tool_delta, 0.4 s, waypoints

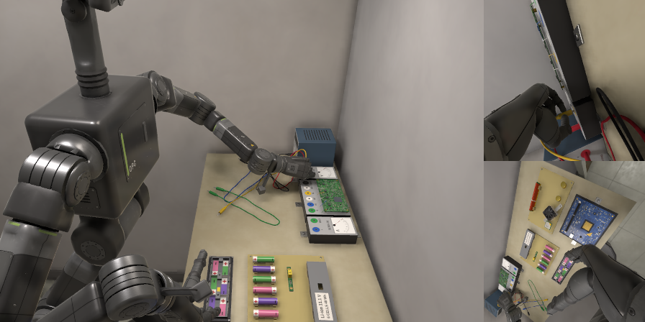R -60 584 500, 34 29 90, 17 92 -36, 96, tips 15 -12 123, 21 106 124, 4 106 125, -13 107 122, -28 104 102. L 245 775 1205, 47 40 79, -86 -1 52, 0, tips 17 -35 106, 19 -55 108, 6 -44 63, -10 -43 56, -22 -42 51. Base. Camera 835, 0 52 85, 100 -1 0

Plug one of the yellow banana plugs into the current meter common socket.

R500500500500500500500 L512503503500500500499t503482490i504517488m500499500r500500500l501501501
